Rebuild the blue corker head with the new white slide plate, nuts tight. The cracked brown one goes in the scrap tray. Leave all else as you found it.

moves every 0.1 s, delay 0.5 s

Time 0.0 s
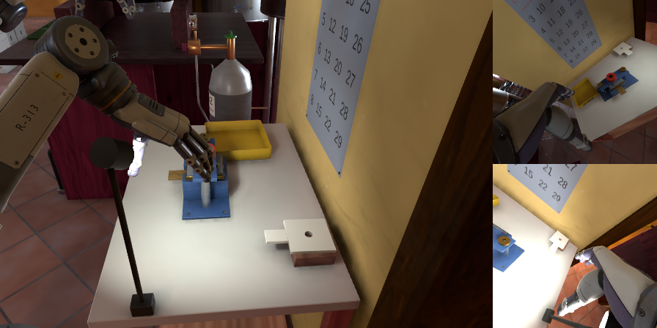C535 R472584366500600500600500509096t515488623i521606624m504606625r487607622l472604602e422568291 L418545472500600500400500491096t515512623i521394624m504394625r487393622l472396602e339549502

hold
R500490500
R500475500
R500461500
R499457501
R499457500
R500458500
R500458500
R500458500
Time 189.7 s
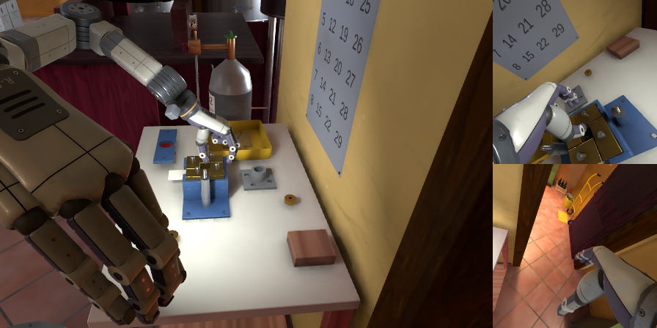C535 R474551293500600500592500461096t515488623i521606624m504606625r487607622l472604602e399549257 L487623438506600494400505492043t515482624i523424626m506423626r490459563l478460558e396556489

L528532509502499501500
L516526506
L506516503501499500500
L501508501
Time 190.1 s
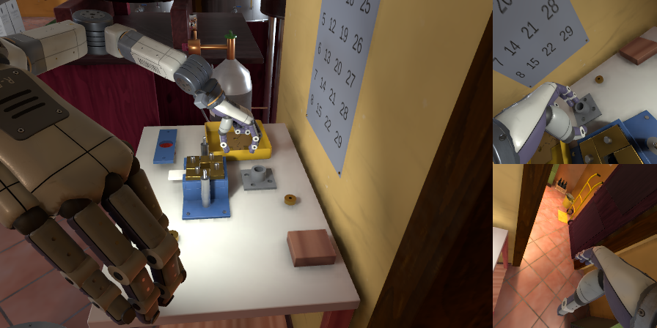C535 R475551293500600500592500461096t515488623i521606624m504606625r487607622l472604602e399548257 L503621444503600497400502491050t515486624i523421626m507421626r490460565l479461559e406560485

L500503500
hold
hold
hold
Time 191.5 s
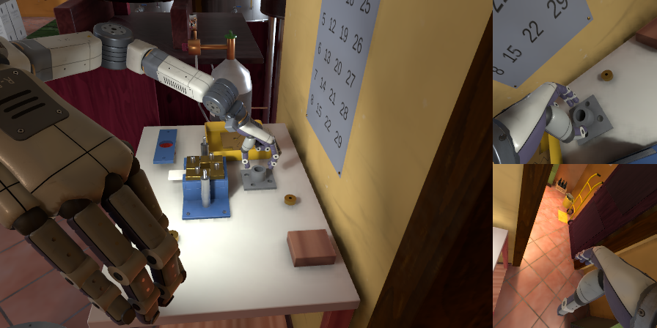C535 R475551293500600500592500461096t515488623i521606624m504606625r487607622l472604602e399549257 L515637449500600500401500489051t515486624i523421626m507421626r490460566l479461559e417567480

Lt500493500m500508500
Lt501490498i500503499m500503498r500500499
Lt502475492i498510496m499510494r500500497l500500498
Lt504461485i498517494m499516492l501500497
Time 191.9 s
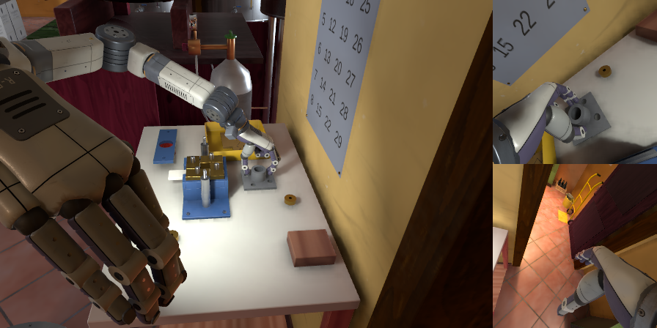C535 R475551293500600500592500461096t515488623i521606624m504606625r487607622l472604602e399549257 L515642449500600500401500489049t515485624i523421626m506422626r490460566l479461559e418568479

Lt504461485i498518494m499517493r500500497
Lt504461484i498521493m499520492r500500497l501499497
Lr500500497
Lr500500497l500500498
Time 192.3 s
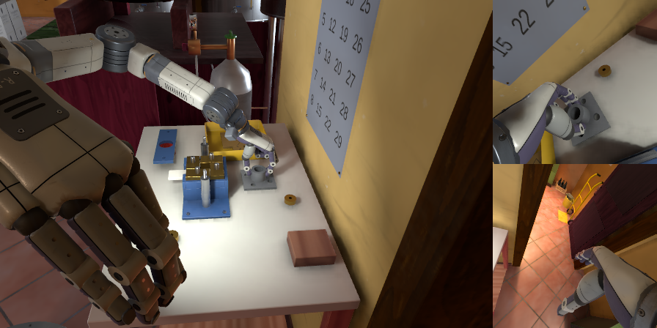C535 R475551293500600500592500461096t515488623i521606624m504606625r487607622l472604602e399548257 L515642449500600500401500489035t515480625i524430626m507430626r490460565l479461559e418568479

Lr500500497l500500498
hold
L500499500t502468489i497518495m501516494r500499497l500499498
L500494500t502473491i497515496m501514495l500499498
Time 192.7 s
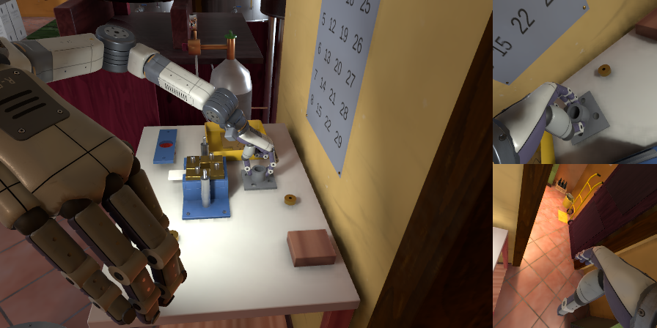C535 R475551293500600500592500461096t515488623i521606624m504606625r487607622l472604602e399549257 L515643449500600500401500489032t516477624i524430625m505430625r490460561l479460556e418568479

L499486500
L497473499t502470490i498517495m500516494r499499499l500499499
L492459497t503466488i498519495m499517494
L486449496t503463486i497521494m499519493r499498499
L481443495t504461484i497521493m499520492
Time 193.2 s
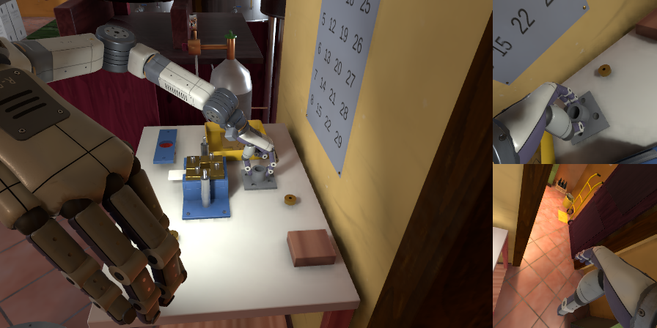C535 R475551293500600500592500461096t515488623i521606624m504606625r487607622l472604602e399548257 L515643449500600500401500489032t515477624i524430625m505430625r491460558l479460553e418568479

L472448493500501500500
L461460489
L450475487e468487515
L445486486e464491515
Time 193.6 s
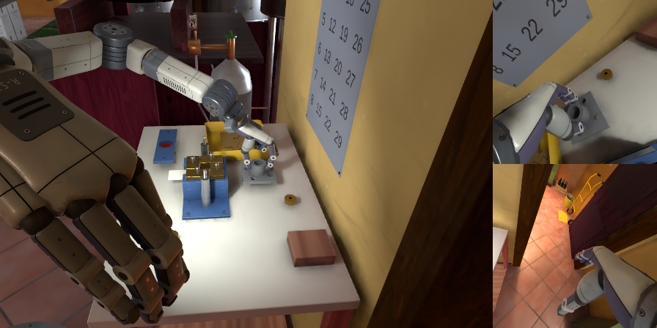C535 R475551293500600500592500461096t515488623i521606624m504606625r487607622l472604602e399548257 L514635449500600500401500489033t515477624i525430625m506430625r490459556l478459551e416566480

L446494486e465490512
L451501487e470491509
L462505490
L476508494
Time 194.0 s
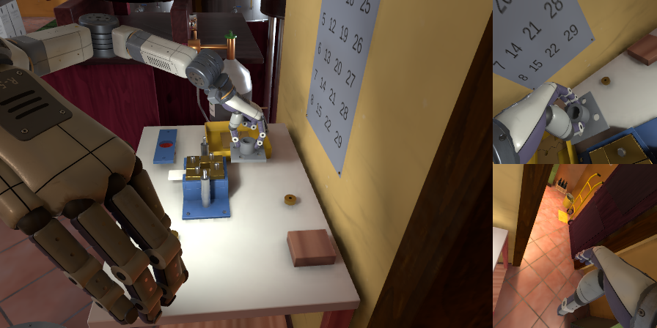C535 R475551293500600500592500461096t515488623i521606624m504606625r487607622l472604602e399548257 L504617446500600500401500490032t515477624i525431625m506430625r490457556l478459551e407560485

L489507497500501500500
hold
L499500499
hold
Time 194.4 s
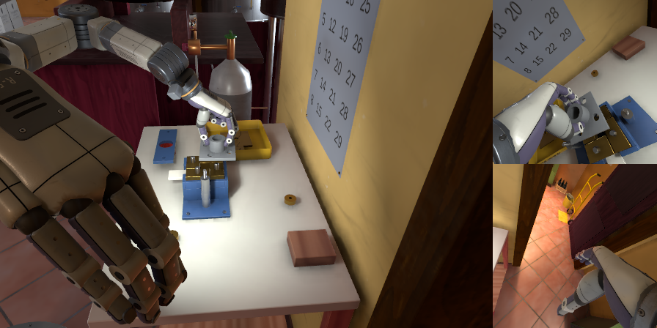C535 R475551293500600500592500461096t515488623i521606624m504606625r487607622l472604602e399549257 L484614440500600500401500490032t515477624i525431625m506430625r490457556l478459551e394556489

hold
hold
hold
hold
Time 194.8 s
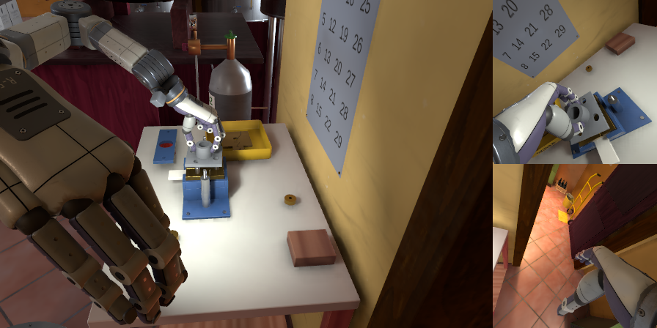C535 R475551293500600500592500461096t515488623i521606624m504606625r487607622l472604602e399549257 L478617439500600500400500491032t515477624i525431625m506430625r490457556l478459551e390555490

L500501500501497500500
L500504499501494500500
L500505499500494500500
L500505499500497500500
L499506500t506461484i496521493
L499507500
L499507500
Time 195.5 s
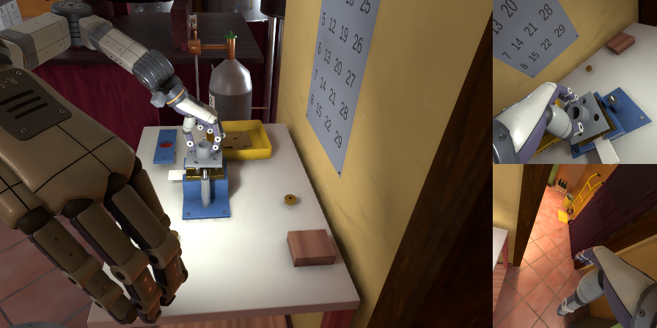C535 R475551293500600500592500461096t515488623i521606624m504606625r487607622l472604602e399549257 L478617439500600500401500490032t515477624i525431625m506430625r490457556l478459551e390555490

L500508500t504470490i498516496m500515495
Lt501489498i500506499m500505499
Lt499501500i500499500m500499500
L499500500500501500500t499503500i500497500m500497500
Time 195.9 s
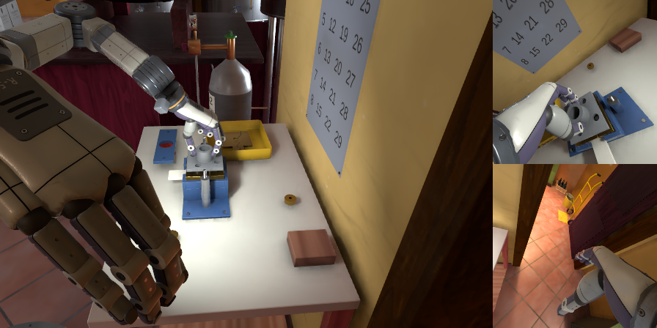C535 R475551293500600500592500461096t515488623i521606624m504606625r487607622l472604602e399549257 L478620438500600501401500485032t515477624i524431625m506430625r490457556l478459551e392556490

Lt499504500i500495500m500495500
Lt500510499i500489499m500489499r500502504l500500503
Lt500508500i500492500m500492500r500501504l500501503
Lt500504500i500496500m500496500r500502507l501502506
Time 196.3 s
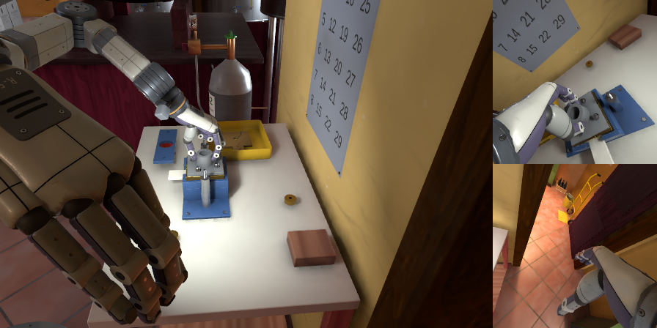C535 R475551293500600500592500461096t515488623i521606624m504606625r487607622l472604602e399548257 L478623439500600501401500485033t516478624i524430626m506430625r490457556l478459551e393556490

hold
Lt500498500r500500504l500500503
L500501500r500500502l500500502
Lr500500502
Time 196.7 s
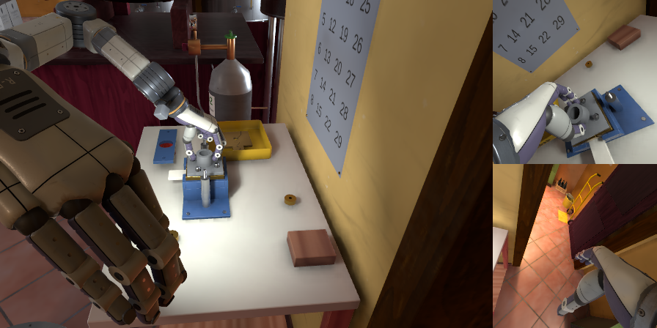C535 R475551293500600500592500461096t515488623i521606624m504606625r487607622l472604602e399549257 L478623438500600501401500486044t515483624i524424626m506424626r490458557l478459552e393556490

hold
Lr500500502l501500501
Lr500500501
hold
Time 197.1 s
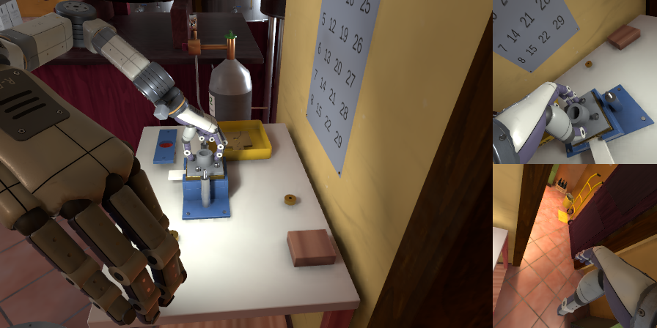C535 R475551293500600500592500461096t515488623i521606624m504606625r487607622l472604602e399549257 L478623438500600501401500486052t515487624i524420626m506420625r490460563l479460557e393556490

L500495500
L500485500
L497475505
L491470513
L481475525500501499500t500508500i500492500m500493500e462492506
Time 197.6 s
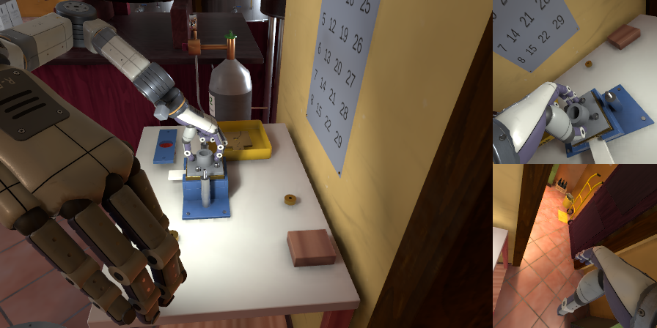C535 R475551293500600500592500461096t515488623i521606624m504606625r487607622l472604602e399549257 L478624438500600501401500486051t515486624i524420626m506420625r490460566l479461559e393556490

L472486537
L466497546
L464506549500501500500t500502500
L464513547500502500500e442486495
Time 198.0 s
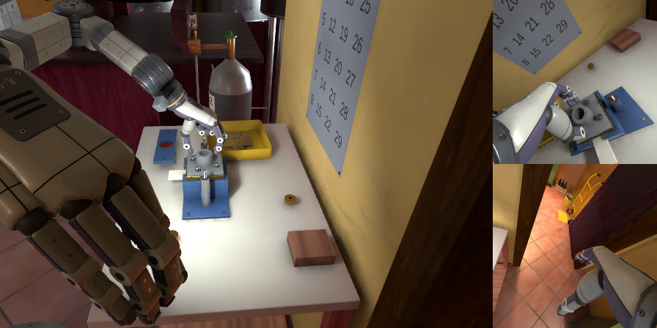C535 R475551293500600500592500461096t515488623i521606624m504606625r487607622l472604602e399549257 L477617440500600501401500486051t515486624i524420626m506420625r490460566l479460559e391555490

L466522545e451490493
L469529543500502499500e461492492
L470534542e469495493
L472535539
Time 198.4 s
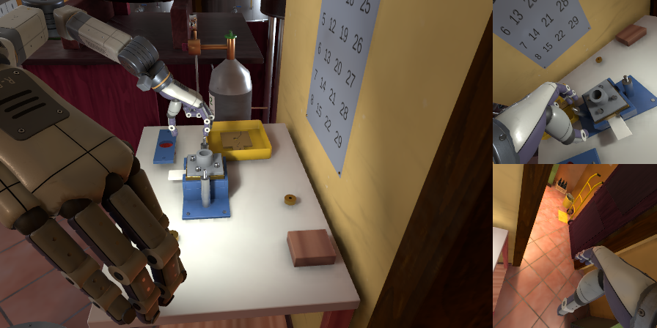C535 R475551293500600500592500461096t515488623i521606624m504606625r487607622l472604602e399548257 L466613454501600501401501487066t515494624i524413626m506413625r490460566l479460559e373550492

L475534533500501500500
L482530524
L489523515500501500500
L495514507
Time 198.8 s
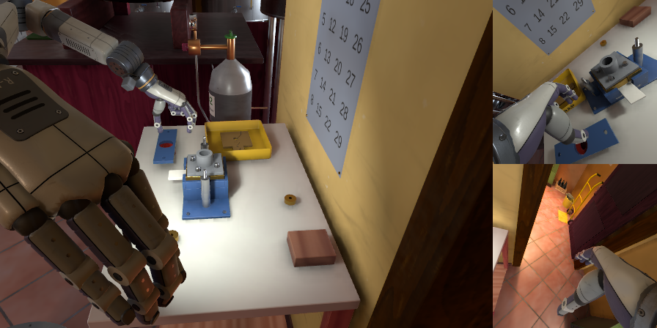C535 R475551293500600500592500461096t515488623i521606624m504606625r487607622l472604602e399549257 L453621470502600501401502489066t515494624i524412626m506413625r490460566l479460559e354546489

L499507503
hold
hold
hold
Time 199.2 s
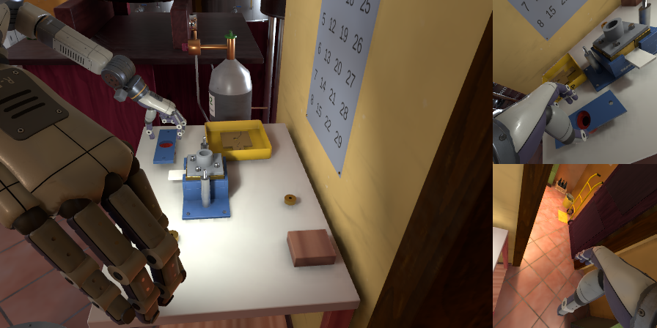C535 R475551293500600500592500461096t515488623i521606624m504606625r487607622l472604602e399548257 L444634482502600501400502490066t515494624i524412626m506413625r490460566l479460559e348544487

hold
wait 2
L500506499
L500512499
L500515499
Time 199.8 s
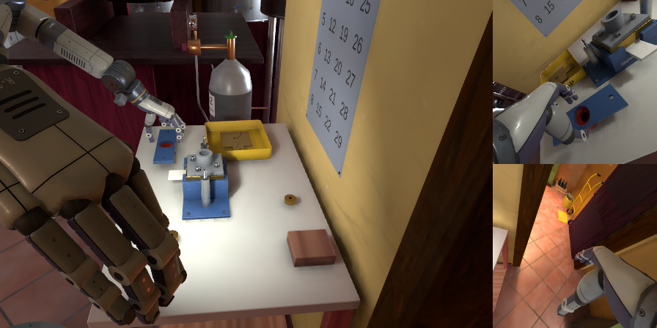C535 R475551293500600500592500461096t515488623i521606624m504606625r487607622l472604602e399548257 L443636483502600501400503491066t515494624i524412626m506413625r490460566l479460559e348545487

L500513500t500493500i500506500m500506500
L500508500t500487500i500512500m500512500
Lt500487500m500512500
Lt499500500i500503500m501500500
Lt501483498i499506499m500507498r500500499l500500499
Lt503465492i498514498m500515495r500500497l500500497
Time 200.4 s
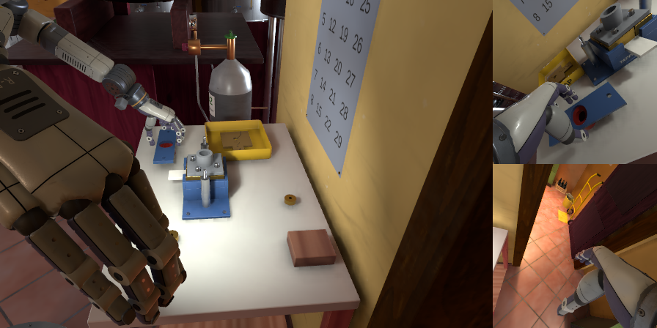C535 R475551293500600500592500461096t515488623i521606624m504606625r487607622l472604602e399548257 L443640483503600500400503491066t515494624i524412626m506413625r490460566l479460559e348548488

Lt505454485i498521496m499522493
Lr500500497
Lt504454485i498524495m499524493r500500497l501499498
Ll501499498
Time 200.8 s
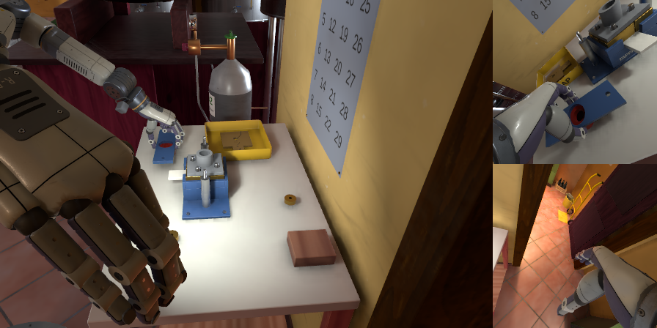C535 R475551293500600500592500461096t515488623i521606624m504606625r487607622l472604602e399548257 L443642483503600501400503491055t515489625i524419626m506419626r490460566l479460559e349550488

Lr500500497l501499498
Lt504454484r500499497l500500498
hold
L500499501r500499497l500500498e497503499
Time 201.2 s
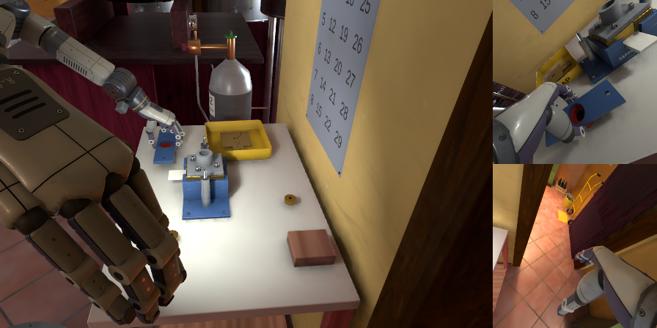C535 R475551293500600500592500461096t515488623i521606624m504606625r487607622l472604602e399548257 L443642483502600500400502491052t515486624i524419625m506419625r490460563l479460557e349550488

L500494500e497498499
L500486499e496491498
L503473495r500499499l500499499e498482497
L508461489e499480495
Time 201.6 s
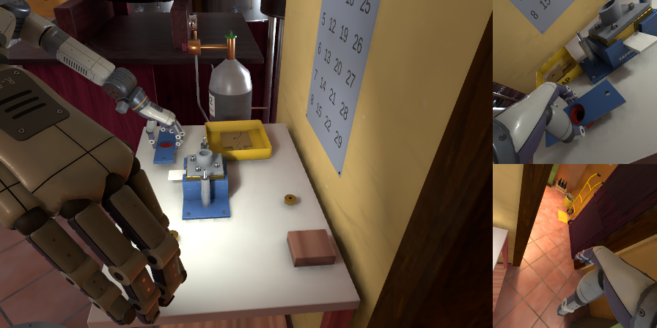C535 R475551293500600500592500461096t515488623i521606624m504606625r487607622l472604602e399548257 L443642483502600500400502491052t515486624i524420625m506420625r490459559l479459554e349550488

L514452480e499482496
L519448474
L523452469
L527462464
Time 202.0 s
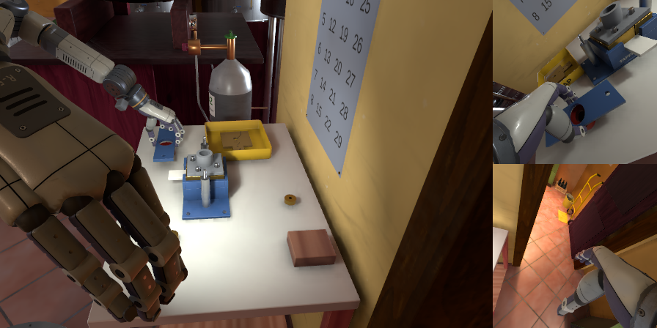C535 R475551293500600500592500461096t515488623i521606624m504606625r487607622l472604602e399548257 L443639483502600500400502491052t515486625i524420625m506420625r490459557l479459552e348549488

L531474457
L535486453
L536495451e554518509
L537499450e560522506
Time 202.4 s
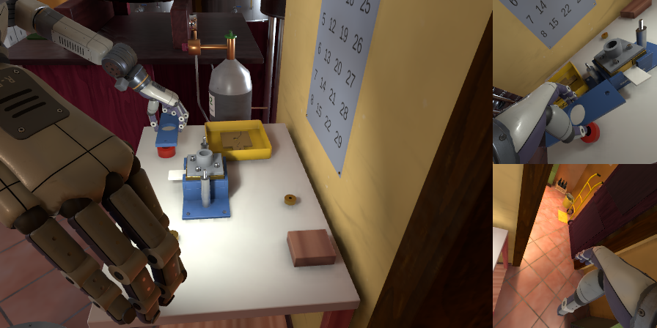C535 R475551293500600500592500461096t515488623i521606624m504606625r487607622l472604602e399548257 L449621475502600501400503491051t515486625i524420625m506420625r490458556l478458551e348542486

L535501452
L532503457
L524507467
L515510480
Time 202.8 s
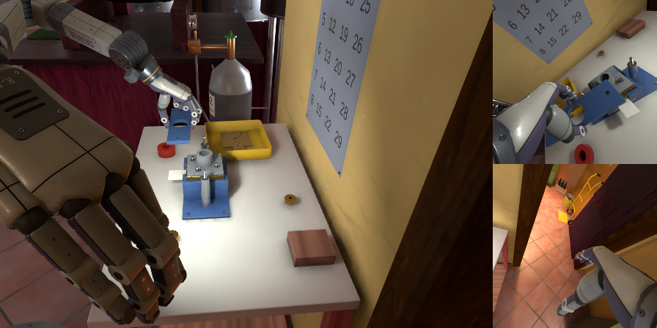C535 R475551293500600500592500461096t515488623i521606624m504606625r487607622l472604602e399548257 L461612459502600501400502491051t515486625i524420625m506420625r490458556l478458551e360543489

L506510492
hold
hold
L499499500
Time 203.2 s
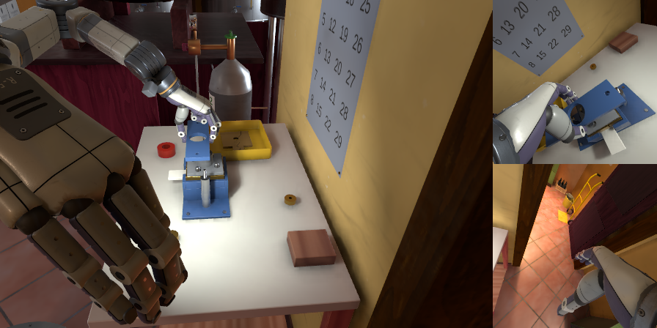C535 R475551293500600500592500461096t515488623i521606624m504606625r487607622l472604602e399549257 L475613442502600501400502491051t515486625i524419625m506420625r490458556l478458551e382551491

hold
hold
hold
L500499500
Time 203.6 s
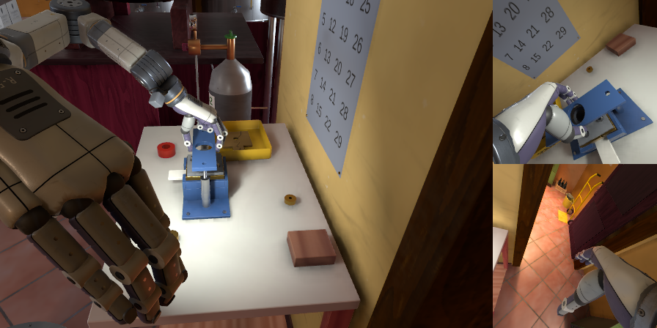C535 R475551293500600500592500461096t515488623i521606624m504606625r487607622l472604602e399549257 L478616439502600500400502491051t515486625i524420625m506420625r490458556l478458551e390553490

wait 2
L500502500
L500505500500500501500
L500507500
L501506500
L500507500
L500507500
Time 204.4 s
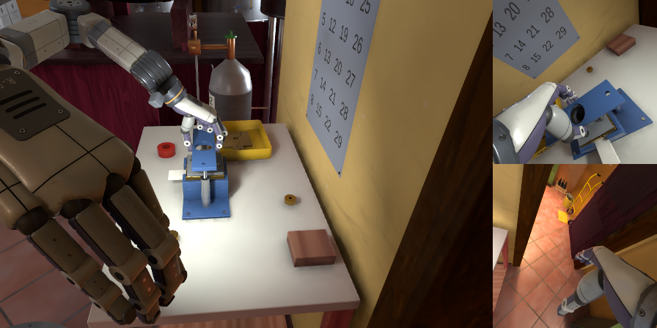C535 R475551293500600500592500461096t515488623i521606624m504606625r487607622l472604602e399549257 L478616439502600500400502491051t515486625i524420625m506420625r490458556l478458551e390553490

L499509500
L500508500
L500509499
L500508499t502464490i498518497m500518495r500499499
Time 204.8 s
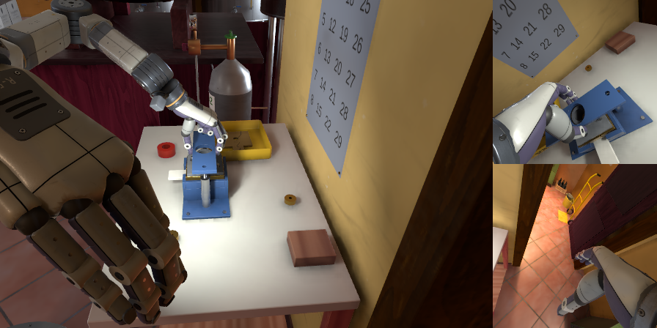C535 R475551293500600500592500461096t515488623i521606624m504606625r487607622l472604602e399549257 L478619439501600500400501491051t515486625i524420625m506420625r490458556l478458551e391553490

L499506500500501500500t500487499i499506500m500506499r500499500
Lt500501500i500499500m500499500r500501500
L499500500t500503500i500497500m500497500r500501500
Lt500504500i500495500m500495500
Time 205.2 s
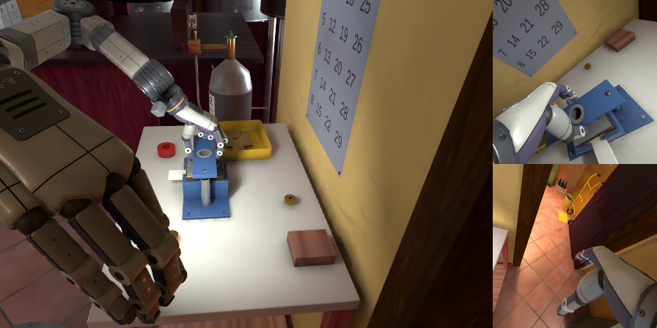C535 R475551293500600500592500461096t515488623i521606624m504606625r487607622l472604602e399549257 L478622439502600501400502491051t515486625i524420625m506420625r490458556l478458551e391554490

Lt500511499i500490500m500490500r500501504l500501501
Lt500508500i500493500m500493500l501502505
Lt500503500i500499500m500499500r500501507l500501504
L500494500t500498500i500503500l500501503
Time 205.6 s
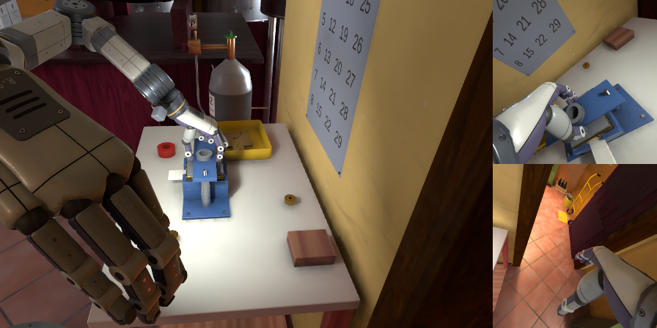C535 R475551293500600500592500461096t515488623i521606624m504606625r487607622l472604602e399549257 L478625439502600500400502492054t515487625i524419626m506419625r490457556l478458551e392554490

L500484500r500500504l500500502
L498474495500499500500t500489500i500509500m500510500r500500503l501501504
L495468484500496500500t500488500i500511500m500512500
L490472469500494500500t500488500i500511500m500512500
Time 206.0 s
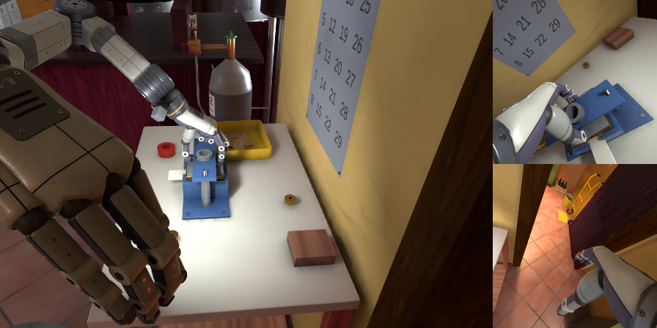C535 R475551293500600500592500461096t515488623i521606624m504606625r487607622l472604602e399549257 L478625439502600500400502492072t515496624i524409626m506410625r490459559l478460553e392554490

L485484454500492500500t500497500i500505500m500505500
L481496444500492501500t500498500i500504500m500503500
L480501439500492501500t500499500m500502500
L481508441500492501500t501488498i499508499m500507498r500500498l500500498
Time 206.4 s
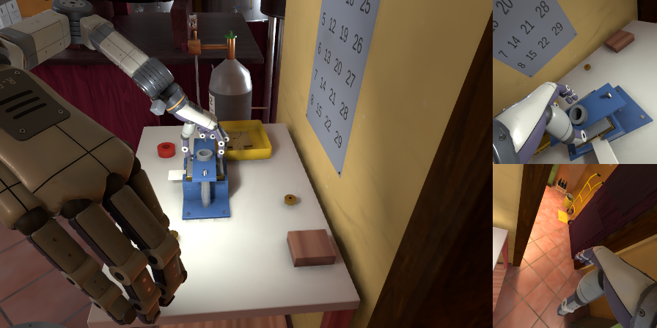C535 R475551293500600500592500461096t515488623i521606624m504606625r487607622l472604602e399549257 L478620438502600500400502491064t515493624i524414626m506414626r490460565l478461557e391553490

L482517444500491501500t500496499i500503499m500502499r499500500l500499500e561526464
L484530452500491501500t500501500i500499500m500498500l500500501e553528462
L487542460500492500500r500500501l500500501e543529462
L489550470500492501500t500503501
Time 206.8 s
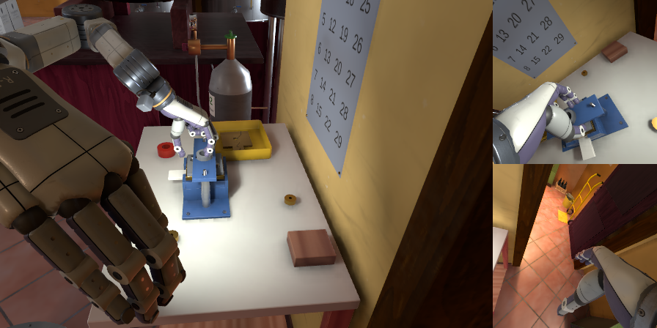C535 R474551293500600500592500461096t515488623i521606624m504606625r487607622l472604602e399549257 L473612422502600500402502482044t515483624i524424626m506425626r490460566l479461559e401557487

L491551476500493501500
L494542484500494500500
L496531490500496500500
L499517496500497500500
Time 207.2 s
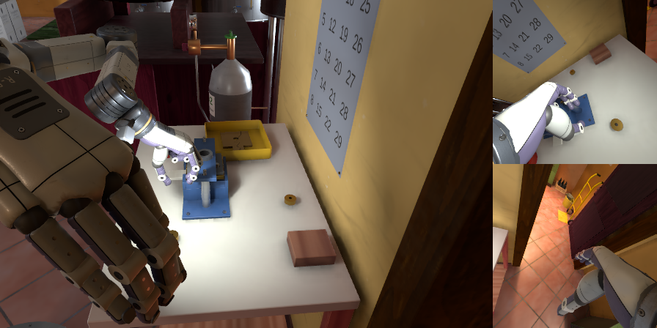C535 R475551293500600500592500461096t515488623i521606624m504606625r487607622l472604602e399548257 L466618401501600500404501471034t515478624i523429625m506428625r490460566l479461559e424568475

L500508499
L500503500
hold
hold
